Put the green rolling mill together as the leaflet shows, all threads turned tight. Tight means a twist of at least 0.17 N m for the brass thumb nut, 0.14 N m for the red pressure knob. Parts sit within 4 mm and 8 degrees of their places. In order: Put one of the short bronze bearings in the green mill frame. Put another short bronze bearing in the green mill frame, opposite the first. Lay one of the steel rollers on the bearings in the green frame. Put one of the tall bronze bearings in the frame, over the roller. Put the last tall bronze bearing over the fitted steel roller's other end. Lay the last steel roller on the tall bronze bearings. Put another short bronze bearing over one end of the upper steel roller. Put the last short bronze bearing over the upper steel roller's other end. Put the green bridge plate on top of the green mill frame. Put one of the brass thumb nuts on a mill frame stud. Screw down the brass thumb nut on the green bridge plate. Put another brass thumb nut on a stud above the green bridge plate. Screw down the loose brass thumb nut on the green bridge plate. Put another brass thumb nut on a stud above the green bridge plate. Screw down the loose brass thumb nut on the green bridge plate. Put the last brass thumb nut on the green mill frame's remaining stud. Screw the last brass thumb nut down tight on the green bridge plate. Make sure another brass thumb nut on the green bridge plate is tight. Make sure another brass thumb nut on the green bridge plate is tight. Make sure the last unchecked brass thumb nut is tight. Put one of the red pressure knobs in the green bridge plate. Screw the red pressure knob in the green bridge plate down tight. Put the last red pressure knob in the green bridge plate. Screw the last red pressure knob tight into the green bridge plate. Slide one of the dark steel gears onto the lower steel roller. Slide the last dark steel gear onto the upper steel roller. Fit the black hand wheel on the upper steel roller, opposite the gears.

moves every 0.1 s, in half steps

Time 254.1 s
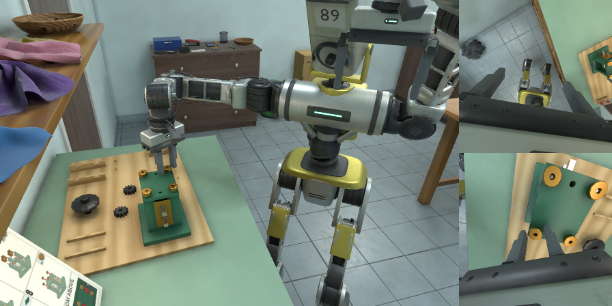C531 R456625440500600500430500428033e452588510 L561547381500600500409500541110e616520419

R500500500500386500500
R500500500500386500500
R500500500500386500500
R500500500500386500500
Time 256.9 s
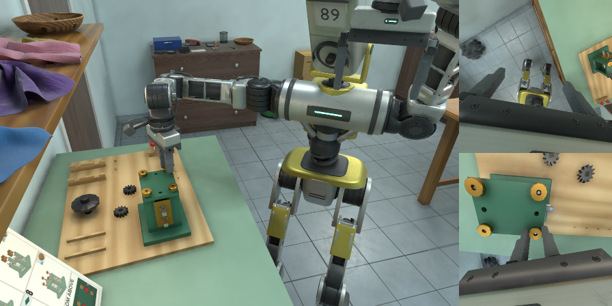C531 R455625440500600500450500587024e452588510 L561547381500600500409500541110e616520419

R502500499500606500500
R502500499500606500500
R500500500498606501500
R500500500498606501500
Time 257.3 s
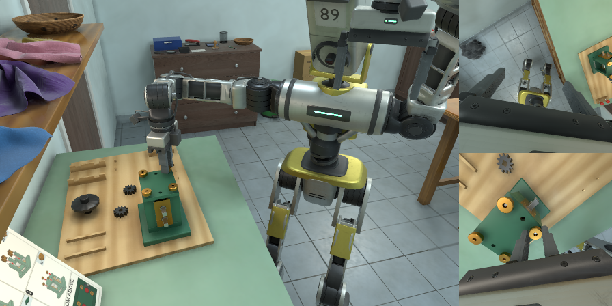C531 R455625440500600500529500596024e452588510 L561547381500600500409500541110e616520419

R500500500500606500500
R502500499500606500500
R502500499500606500500
R502500499500606500500e501492502 Le500502500
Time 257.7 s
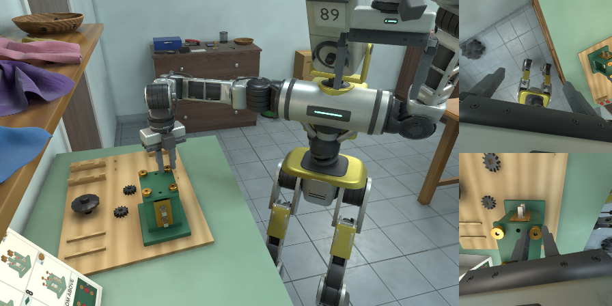C531 R455625440500600500590500545024e452589510 L561547381500600500409500541110e616520419

R500500500498606501500
R500500500498606501500
R500500500500606500500
R500500500500606500500
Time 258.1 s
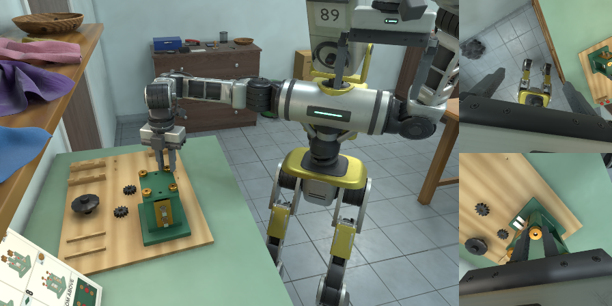C531 R455625440500600500594500466024e452588510 L561547381500600500409500541110e616520419

R502500499500606500500
R502500499500606500500
R500500500500606500500
R500500500500606500500
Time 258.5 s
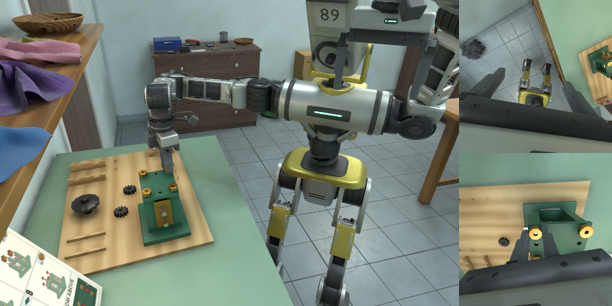C531 R455625440500600500540500408024e452588510 L561547381500600500409500541110e616520419

R500500500500598500500
R500500500500562500500
hold
hold
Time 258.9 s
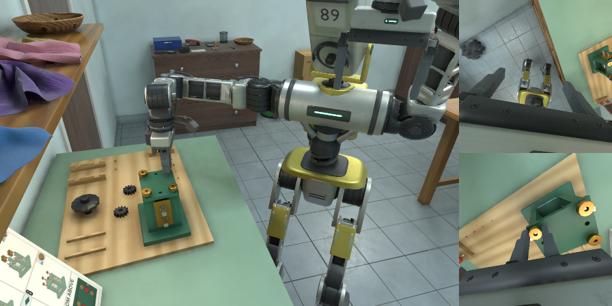C531 R455625440500600500503500400024e452588510 L561547381500600500409500541110e616520419

hold
R500500500500524500500
R500500500500546500500
R500500500500554500500
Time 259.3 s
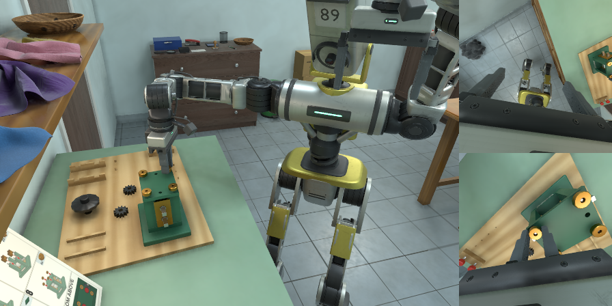C531 R455625440500600500481500402024e452588510 L561547381500600500409500541110e616520419

R500500500500554500500
R500500500500554500500
R500500500500556500500
R500500500500556500500
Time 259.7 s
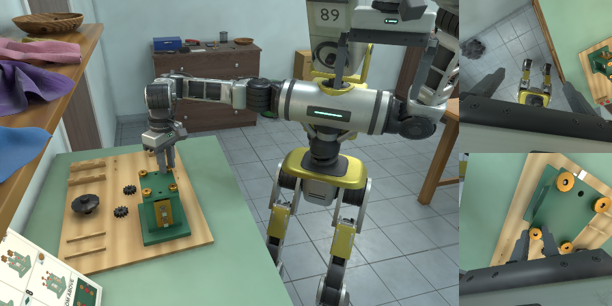C531 R456625440500600500443500418025e452588510 L561547381500600500409500541110e616520419

R500500500500554500500
R500500500500540500500
R500500500500526500500
R500500500500520500500
